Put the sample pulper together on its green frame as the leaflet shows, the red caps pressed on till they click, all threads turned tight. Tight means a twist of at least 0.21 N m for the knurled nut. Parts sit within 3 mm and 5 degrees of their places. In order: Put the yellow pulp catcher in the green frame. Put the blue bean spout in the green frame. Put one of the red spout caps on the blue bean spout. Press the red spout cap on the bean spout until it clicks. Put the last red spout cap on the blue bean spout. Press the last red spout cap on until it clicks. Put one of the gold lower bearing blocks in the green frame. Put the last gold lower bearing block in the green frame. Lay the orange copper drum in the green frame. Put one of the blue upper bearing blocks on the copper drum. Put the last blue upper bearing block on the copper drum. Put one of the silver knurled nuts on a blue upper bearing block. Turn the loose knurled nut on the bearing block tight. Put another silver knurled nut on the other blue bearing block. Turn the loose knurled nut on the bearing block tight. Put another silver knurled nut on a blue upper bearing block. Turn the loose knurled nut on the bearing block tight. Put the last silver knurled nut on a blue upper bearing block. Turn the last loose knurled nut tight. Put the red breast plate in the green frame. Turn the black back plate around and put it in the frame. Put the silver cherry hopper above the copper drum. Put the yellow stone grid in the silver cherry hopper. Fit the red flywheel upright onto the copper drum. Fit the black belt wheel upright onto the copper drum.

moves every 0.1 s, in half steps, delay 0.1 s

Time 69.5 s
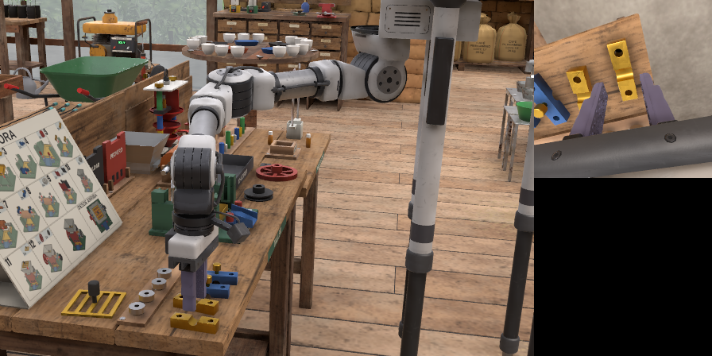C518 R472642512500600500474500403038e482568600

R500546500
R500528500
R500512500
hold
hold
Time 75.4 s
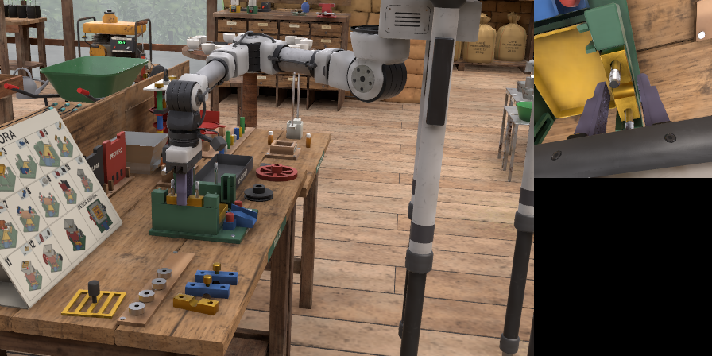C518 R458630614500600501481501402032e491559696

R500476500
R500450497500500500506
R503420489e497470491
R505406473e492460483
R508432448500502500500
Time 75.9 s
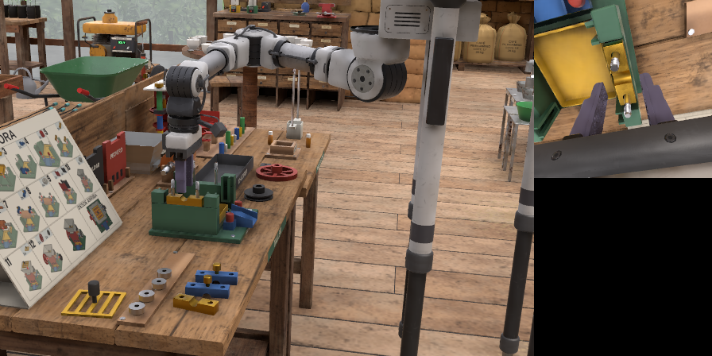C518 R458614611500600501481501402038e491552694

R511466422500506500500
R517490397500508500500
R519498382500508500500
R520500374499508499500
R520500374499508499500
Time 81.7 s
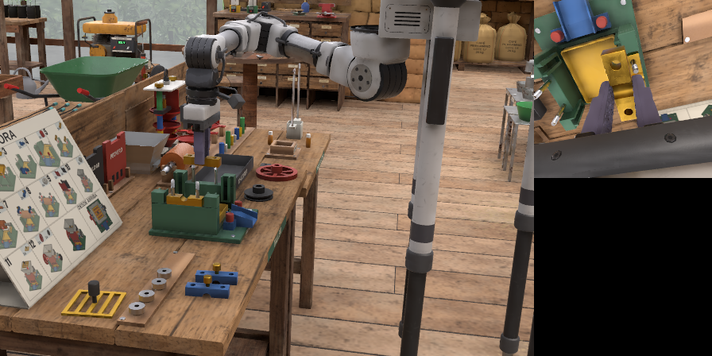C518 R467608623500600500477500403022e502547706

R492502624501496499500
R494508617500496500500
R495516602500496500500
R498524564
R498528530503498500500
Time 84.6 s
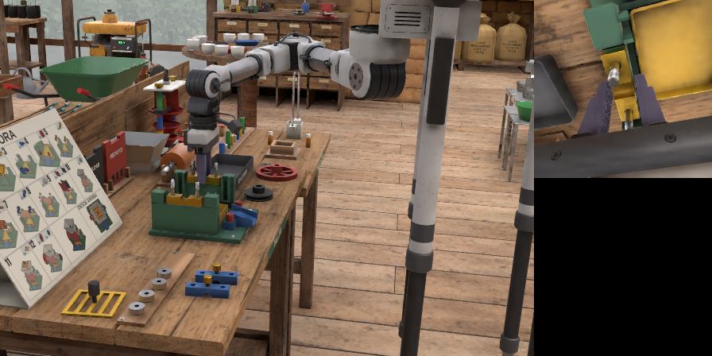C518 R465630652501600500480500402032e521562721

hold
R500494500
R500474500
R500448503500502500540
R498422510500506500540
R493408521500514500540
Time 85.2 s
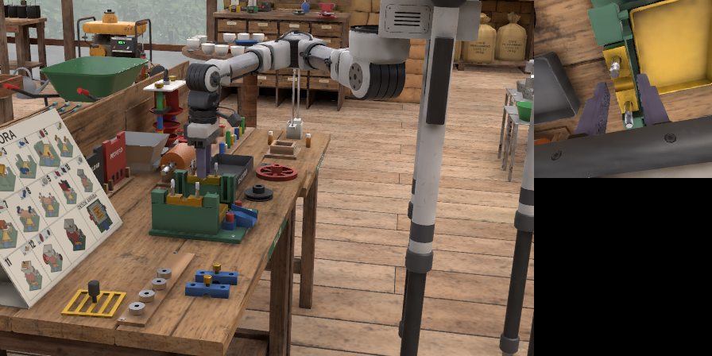C518 R465620652501600500478500402032e522556721

R482432545500528500540
R473466570500544500540
R466488597500560500531
R460498614500572500500
R458500621501576501500
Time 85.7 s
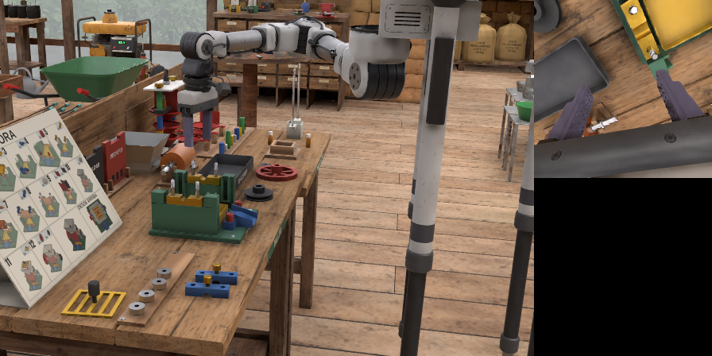C518 R459610670501600500443500418081e531550725

R457500622501576501500
R456500621501576501500
R457500620500578500500
R458498621500576500500
R460500617501572501500
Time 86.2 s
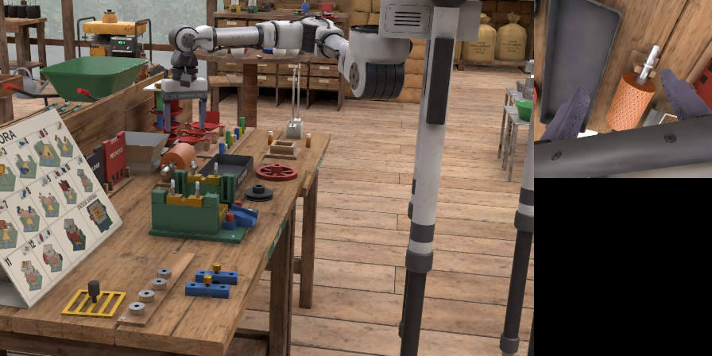C518 R447610703501600499403501477081e534550725

R466516594501560501500
R473532570501544501500
R485542539501526501500
R494540514
R497524500
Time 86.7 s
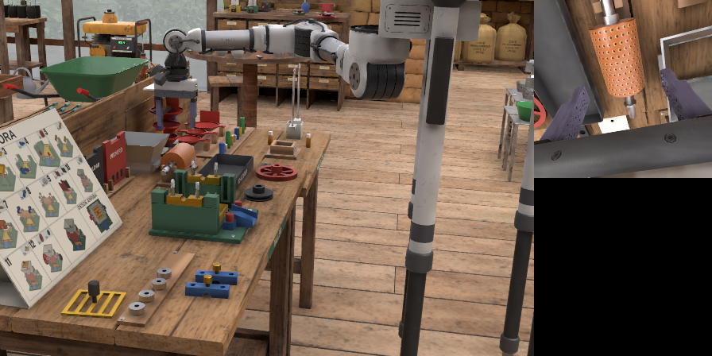C518 R441617723500600499402500520081e530554725

R499508499
hold
hold
R506518497
R510540493
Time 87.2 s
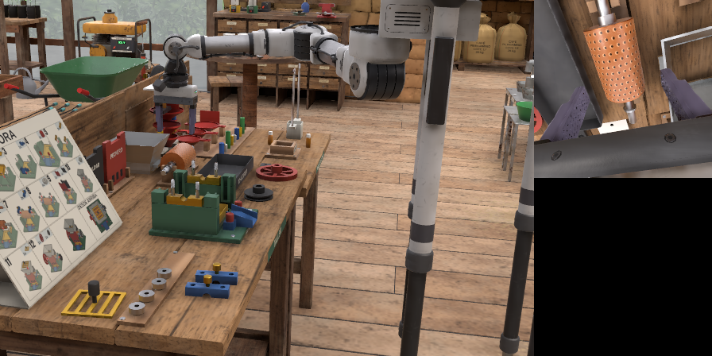C518 R441621722500600500402500519081e531555725

R509560494e504538504
R504570499
R503572500
R500562500
R500546500
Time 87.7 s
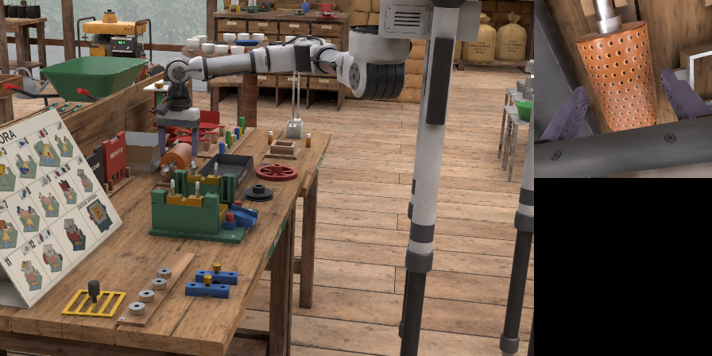C518 R442637722500600500402500519081e531565725

R500530500
R500514500
hold
hold
R500500500500500500460
R500500500500500500460
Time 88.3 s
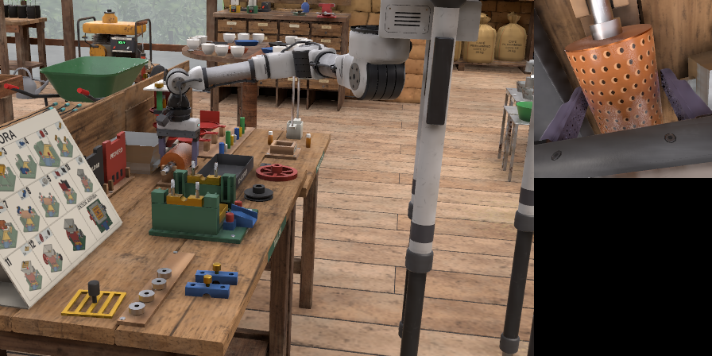C518 R442641722500600500402500519080e531567725

R500500500500500500460
R500500500500500500460
R501500499500500500490
R501500499500500500490
R500500500500500500490
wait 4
R501476499
R500448497
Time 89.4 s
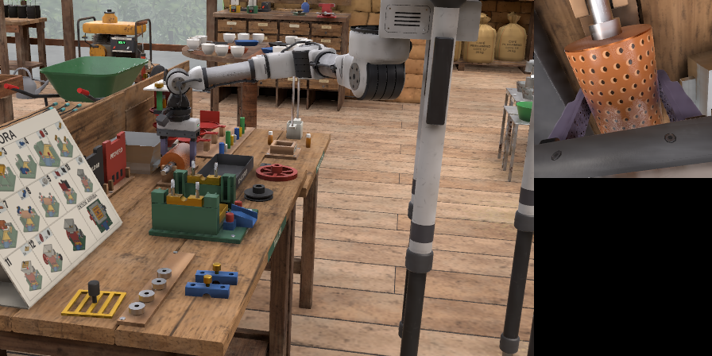C518 R442641722500600500402500519069e531567725

R503410492
R506380480
R511380456
R514396431
R518418410
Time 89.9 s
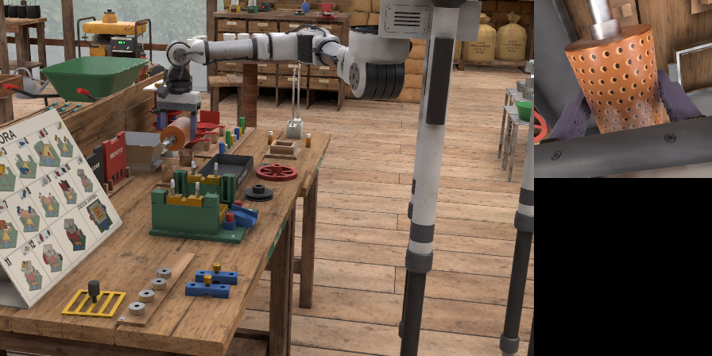C518 R444614712500600500402500519069e533552726

R522436396
R526456386
R527470382
R526482377
R526490377
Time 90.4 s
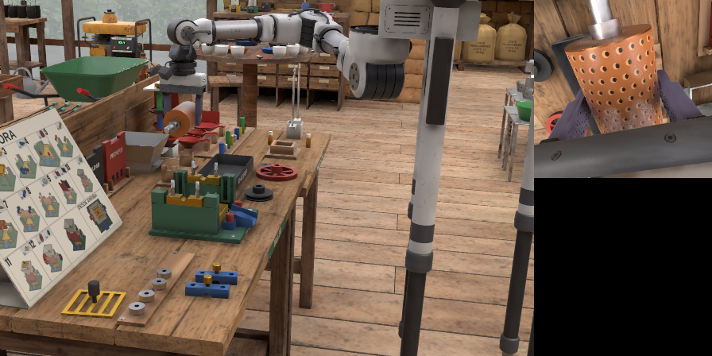C518 R451604682500600501402499519069e531544723

R528494376
R529494377
R527498379
R526504380
R525522384e436510465
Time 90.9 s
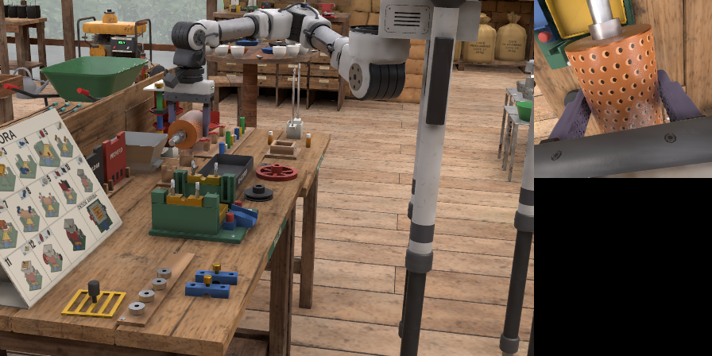C518 R457604652499600501402499519069e518541716

R524542396e434520461
R517566428
R509582461
R505570485
R501544496
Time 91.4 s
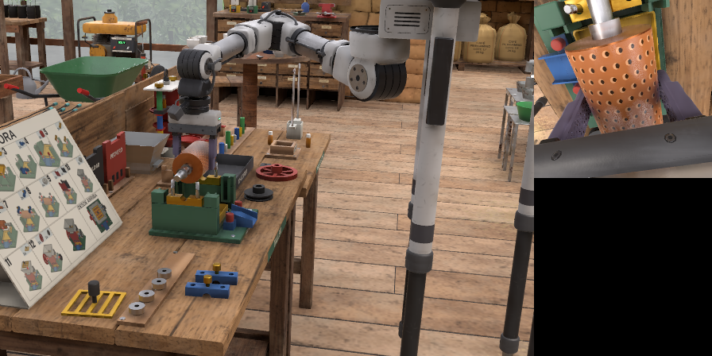C518 R462621632500600501402500519069e506549709

R500518503
hold
hold
R500494500
hold
hold
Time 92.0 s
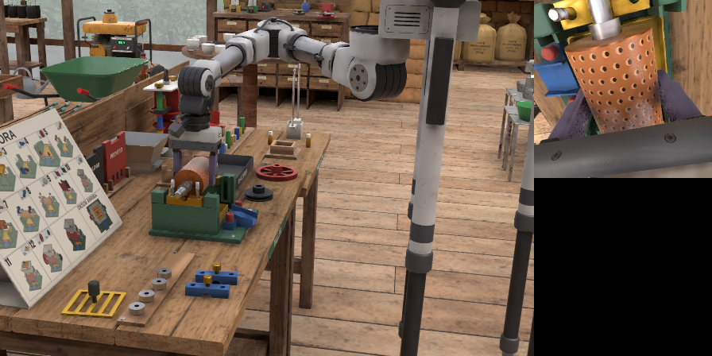C518 R462626632499600500402499519069e506551709

R501498501501500499500
R501502501
R503508500501498499500
R501514499
R500516500500500500500
R500516500
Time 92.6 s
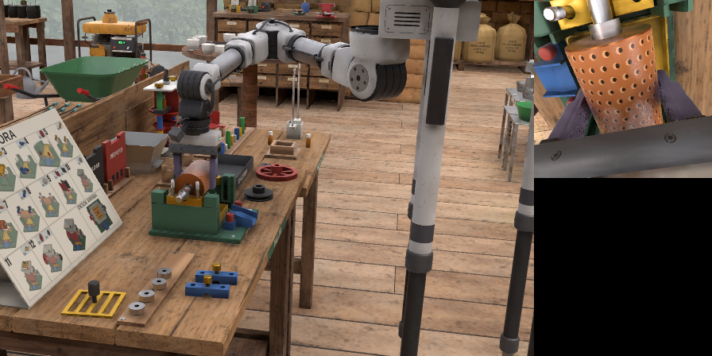C518 R462629633501600501402500519069e504552709

R501508501
hold
hold
R501504499500500500513
hold
hold
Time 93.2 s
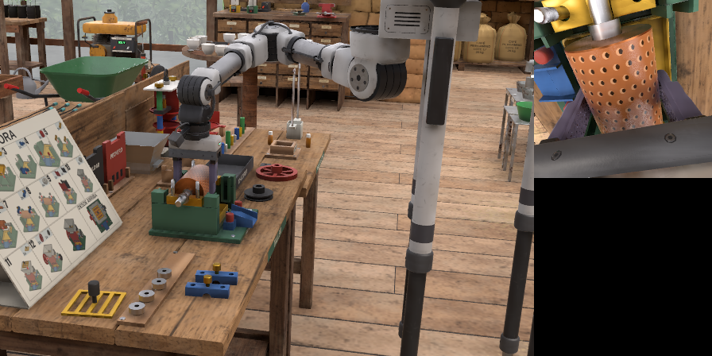C518 R462631633500600501402500519069e504553709

hold
R500502500
hold
R500486500
R500462500
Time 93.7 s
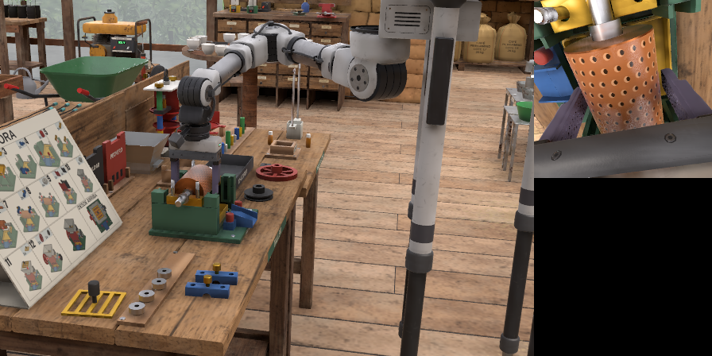C518 R462631633500600501402500519082e504553709

R500440500
R500426497
R505432476500500500460
R512452441500498500460
R521476407499496499460
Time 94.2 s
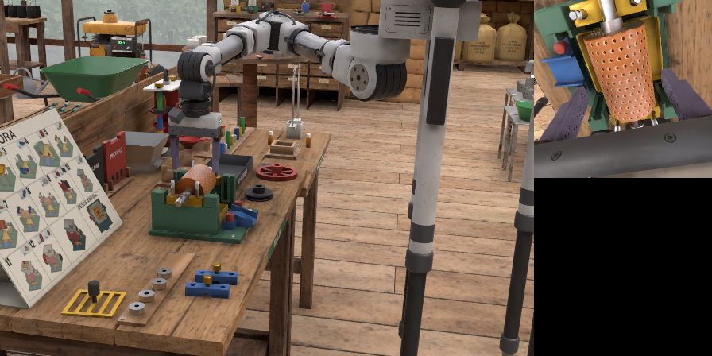C518 R463615629500600501402500519082e503544706

R525494387499494499500
R526506377500494500500
R528514376500494500460
R528518376497494500500
R526520377497494500500
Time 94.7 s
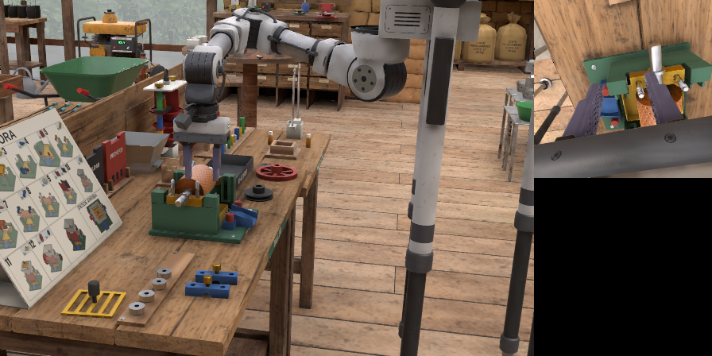C518 R470615594500600501401500513042e484544681

R527524379
R526528380499496501500
R525532384499494501500
R524540396497494500500
R518544421
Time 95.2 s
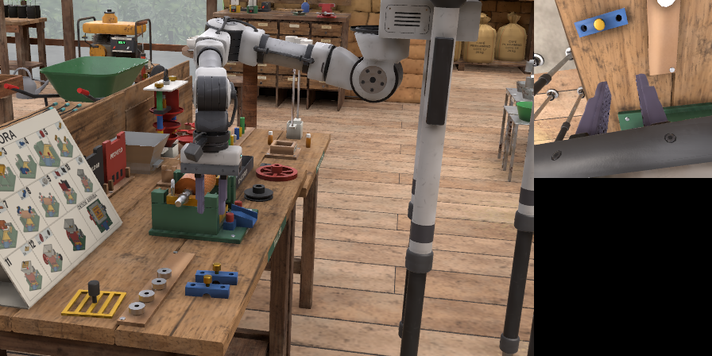C518 R477623565500600501400500508030e474549651

R508542456500498500500e492530455
R503530483e496524482
R500514497
hold
hold
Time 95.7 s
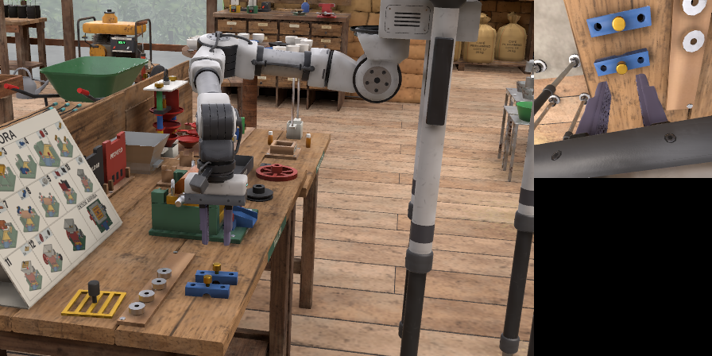C518 R479630556500600501400500507030e473554644

hold
R501518499
R501538499
R501552499
R501556499
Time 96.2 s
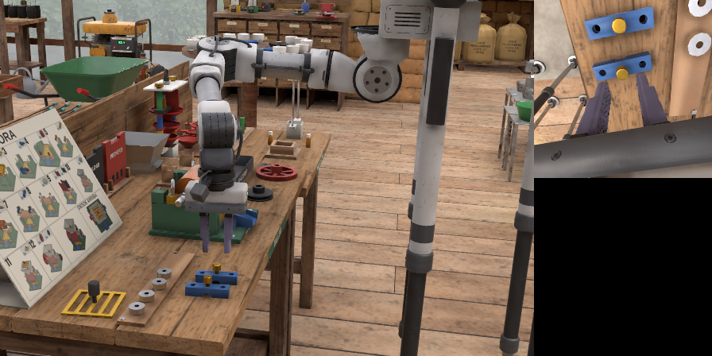C518 R479637556500600501400500507030e473558643

R500546500
R500530500
R500514500
hold
hold
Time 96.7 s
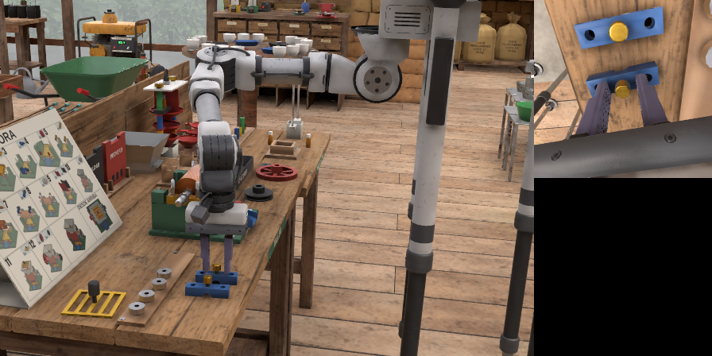C518 R479645556500600501400500507030e473561642

R500500500499500501470
hold
R499500501500500500500
hold
R500500500
hold
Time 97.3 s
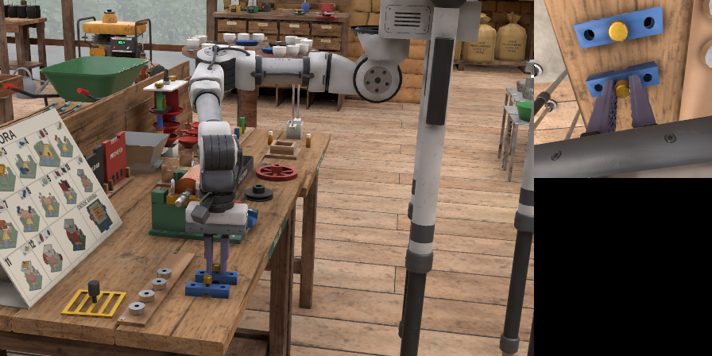C518 R479645556500600500400500507015e473561643

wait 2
R500474500
R500444503
R498412518
R495394538
R492394561500502500500
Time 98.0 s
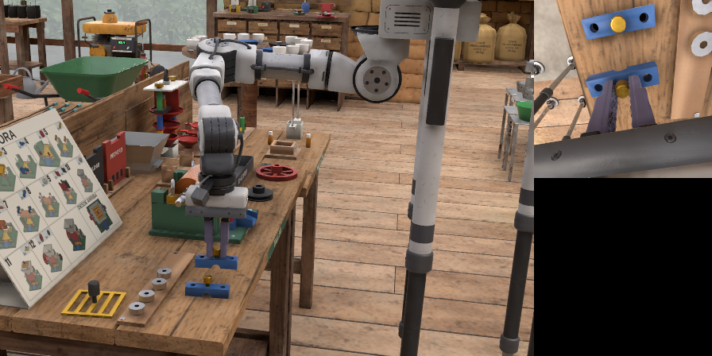C518 R479631559500600500400500507015e474552649

R489408583500504500500
R484426602501504499500
R484442613501504499500
R484456619501504499500
R482468623501504499500
